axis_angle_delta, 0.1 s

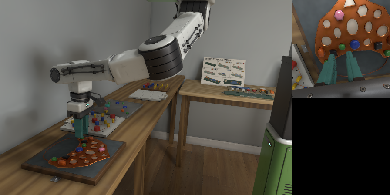R 679 224 76, 1 0 -100, 2 100 0, 25. Base. Camera 279 904 431, 22 -94 -27, -97 -25 5

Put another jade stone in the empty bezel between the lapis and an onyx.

position: -0.4 -5.7 0.1; rotation: -0.27 0.94 -0.20 0.3
base: 0.0 0.0 0.0
